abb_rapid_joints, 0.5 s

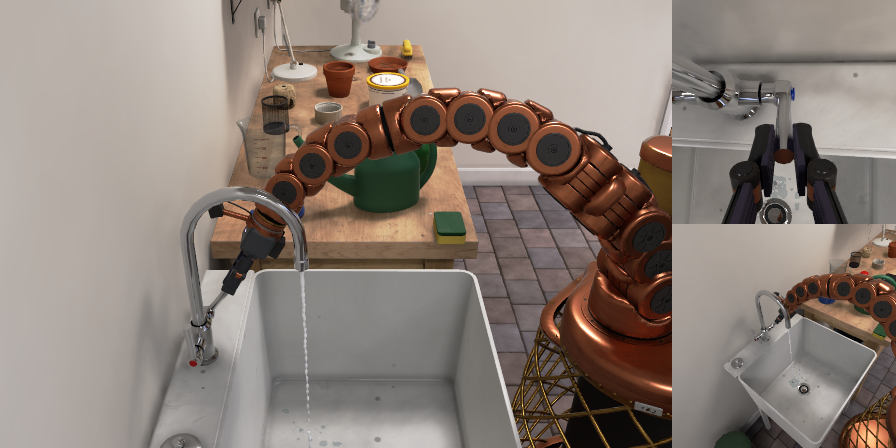R joints 32 16 14 14 -5 14 -12, 585 -535 974, 46 -26 -85, -65 -75 -12, 13. Torso joints 576. Camera 1139 336 1730, -58 -62 -53, -72 69 -1
MoveAbsJ [31.6,15.9,13.6,14.5,-5.4,13.8,-11.5], vmax, fine, tool0;
g_MoveTo 12.9;
Set_torso [575.6];

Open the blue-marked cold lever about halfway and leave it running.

MoveAbsJ [31.8,15.8,13.5,14.6,-5.6,14.0,-11.2], vmax, fine, tool0;
g_MoveTo 53.0;
